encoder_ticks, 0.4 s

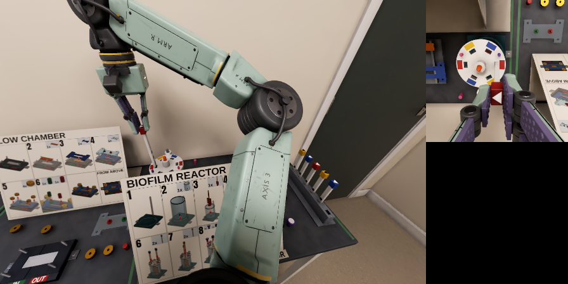R joints 27 121 -61 90 -55 115 -111, 595 198 343, 0 0 -100, -17 99 0, 13. Torso joints 599. Base. Camera 243 0 543, 80 0 -60, 0 -100 0
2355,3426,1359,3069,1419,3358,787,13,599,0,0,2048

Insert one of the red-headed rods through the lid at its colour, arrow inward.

2363,3413,1355,3091,1412,3346,791,0,598,0,0,2048
